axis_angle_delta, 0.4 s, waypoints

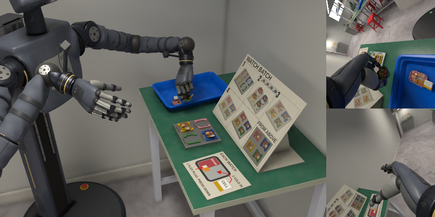R 514 -168 395, 66 65 -38, 72 -70 5, 96, tips 15 -12 123, 21 106 124, 4 106 125, -13 107 122, -28 104 102. L 461 370 89, 25 6 -97, -7 100 4, 20, tips 15 -23 124, 15 -71 125, 7 -44 63, -10 -41 57, -22 -42 51. Base. Camera 1053 -898 933, -41 73 -54, 88 47 -4

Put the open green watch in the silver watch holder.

right position: 0.0 0.0 0.0; rotation: 0.27 0.25 0.93 0.1
left position: 5.9 -9.6 -0.1; rotation: -0.05 -0.04 -1.00 21.7; gripper: 0.5; thumb: 0.1 -1.6 -0.4; index: 0.1 1.6 -0.4; middle: 0.0 0.0 0.0; ring: 0.0 -0.2 -0.1; little: 0.0 0.0 0.0
base: 0.0 0.0 0.0
